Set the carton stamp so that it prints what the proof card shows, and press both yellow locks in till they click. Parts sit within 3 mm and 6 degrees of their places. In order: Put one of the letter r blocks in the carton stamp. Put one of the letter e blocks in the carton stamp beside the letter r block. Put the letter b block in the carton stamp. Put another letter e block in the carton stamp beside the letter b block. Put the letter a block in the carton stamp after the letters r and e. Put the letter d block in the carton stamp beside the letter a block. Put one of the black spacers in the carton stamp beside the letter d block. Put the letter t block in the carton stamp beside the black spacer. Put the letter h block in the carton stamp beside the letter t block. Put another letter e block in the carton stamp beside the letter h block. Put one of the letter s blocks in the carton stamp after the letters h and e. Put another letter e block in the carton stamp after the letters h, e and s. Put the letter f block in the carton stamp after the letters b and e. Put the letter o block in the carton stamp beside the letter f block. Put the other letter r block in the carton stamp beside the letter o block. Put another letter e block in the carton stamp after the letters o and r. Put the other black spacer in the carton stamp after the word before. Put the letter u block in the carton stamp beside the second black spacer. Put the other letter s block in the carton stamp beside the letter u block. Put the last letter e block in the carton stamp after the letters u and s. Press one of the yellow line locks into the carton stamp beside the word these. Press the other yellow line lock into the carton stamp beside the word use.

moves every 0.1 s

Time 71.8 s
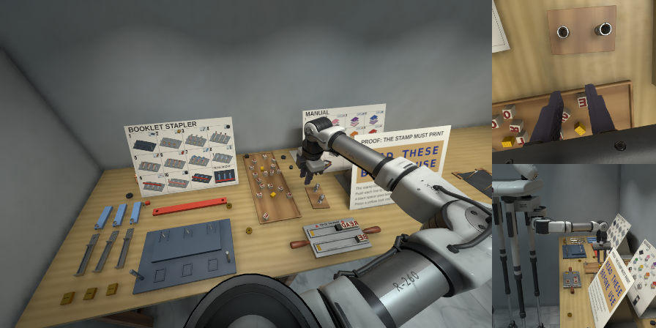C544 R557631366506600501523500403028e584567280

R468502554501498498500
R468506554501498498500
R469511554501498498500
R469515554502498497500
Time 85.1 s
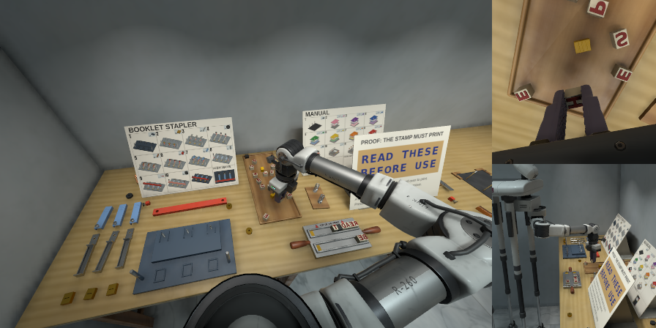C544 R536642346500600500568500573019e587572276

R549499468500466500500e515505445
R549500468499466500500
R548500468499466500500
R547501468500467500500
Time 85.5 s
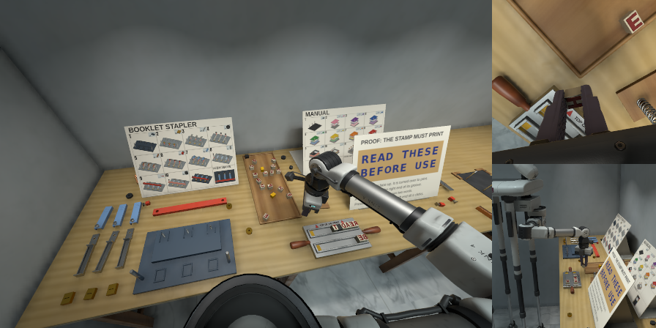C544 R557642332499600500524500597019e592573252

R545501471500469500500
R540502474499472499500
R530502480499479499500
R520502487500486500500
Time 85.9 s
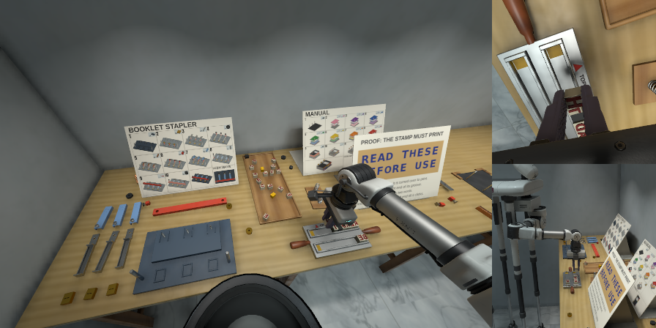C544 R571642323500600500491500600019e591573236

R512502493500491500500
R506501496
R502500498
R500500499500499500500
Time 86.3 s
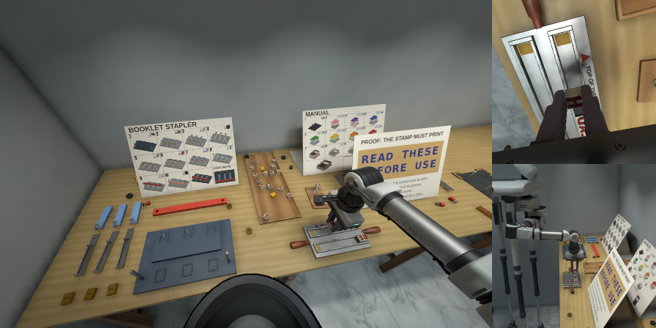C544 R574643320500600500483500599019e591573232

hold
hold
R500506501
R499512500
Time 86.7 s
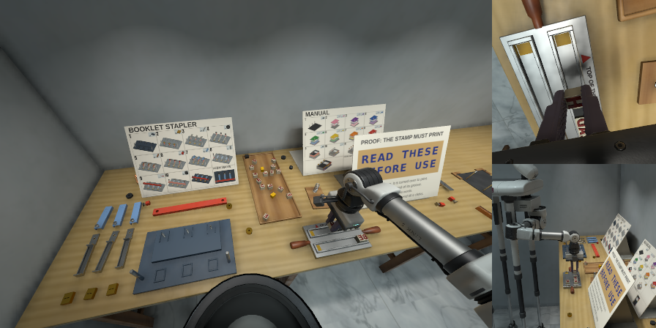C544 R574644321500600500482500598019e591574233

R499514500
R500512500
R502509501
R503506501
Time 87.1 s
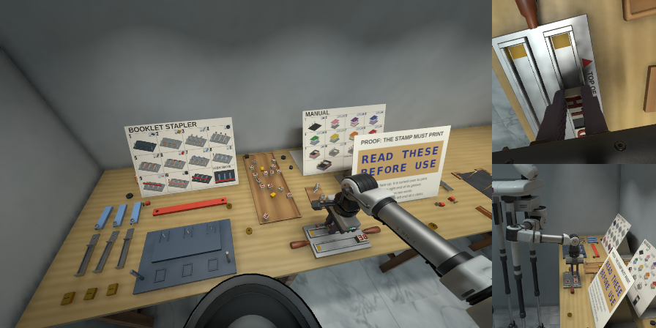C544 R574649321500600500482500598019e591576233

R502504500
R501503500
R500502500
R500501500
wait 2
R500501500500500500514
R500501500500500500509
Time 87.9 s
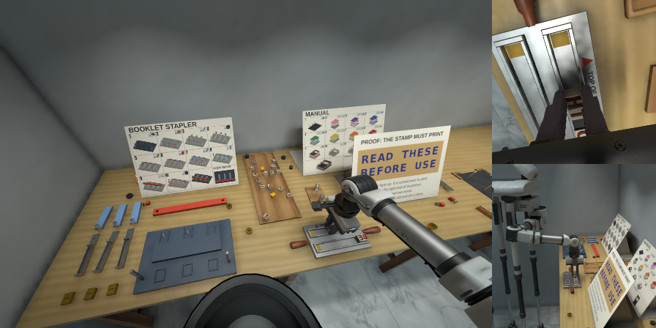C544 R575650321500600500482500598019e591577233

hold
hold
hold
hold
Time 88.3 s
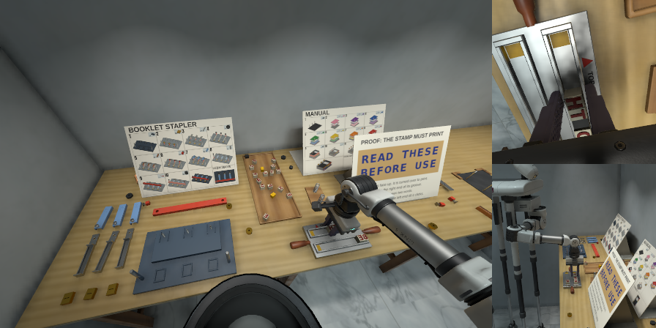C544 R575650321500600500482500598028e591577233

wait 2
R500496500
R500491500
R500487500
R498486501500501500500
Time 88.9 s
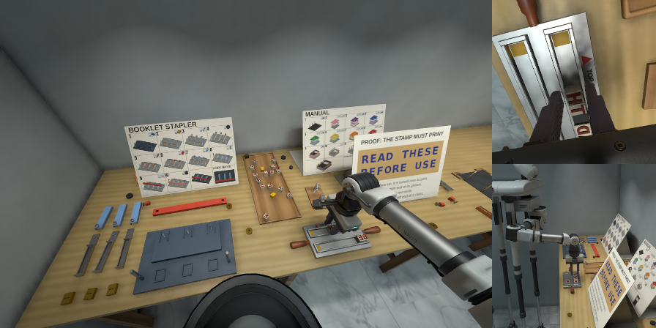C544 R575648321500600500482500598028e591575233

R487490503500506500500e500498507
R473494507500512500500
R460497510500518500500
R452497512500521500500
